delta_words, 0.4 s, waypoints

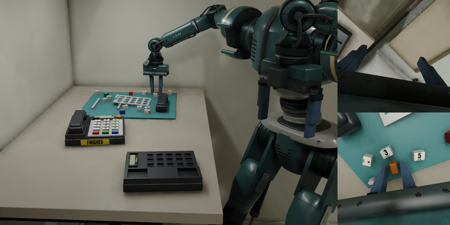R -53 467 1728, 1 100 -1, -97 1 24, 28. L 234 259 726, 0 100 0, 53 0 -85, 110. Base. Camera 497, 0 32 95, 100 -1 0

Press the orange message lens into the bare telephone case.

R right 1 down 4 away 1 tipaway 0 L right 0
